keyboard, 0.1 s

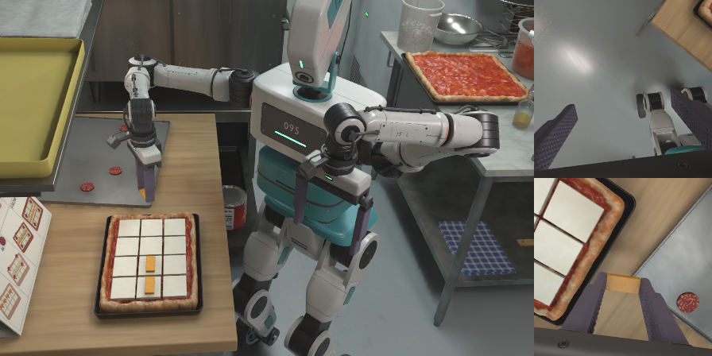R -265 1037 1327, 0 100 1, -51 -1 86, 45. L 176 810 933, 0 100 0, -78 0 63, 128. Base. Camera 1114, 4 59 81, 100 -7 0

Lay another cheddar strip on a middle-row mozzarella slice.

R> d8 s21 e3 x1
